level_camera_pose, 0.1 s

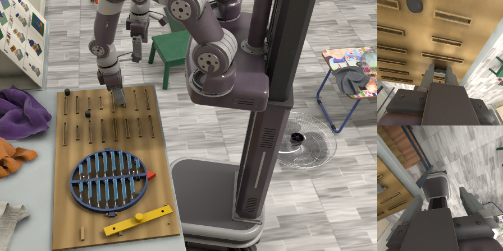R -120 984 1359, 0 100 0, 12 0 99, 94. L -174 1037 1153, 20 98 3, -17 0 99, 30. Base. Camera 1072, 4 71 70, 100 -5 0
R470746590500600500512500599094 L457759538520598503483500599030 B500500500

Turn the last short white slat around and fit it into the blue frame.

L457758538520598503483500599022
